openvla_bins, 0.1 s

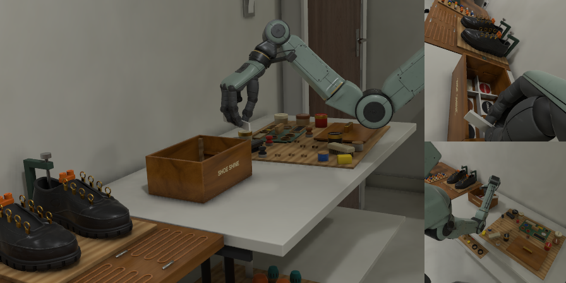R 81 -60 1553, 2 97 22, -90 11 -42, 0, tips 20 48 148, 30 66 149, 9 66 149, -13 51 67. Base. Camera 481, -5 -97 -24

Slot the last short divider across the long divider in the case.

115 131 118 127 113 124 0 128 128 128 128 128 128 128 128 128 128 128 128 128 128 128
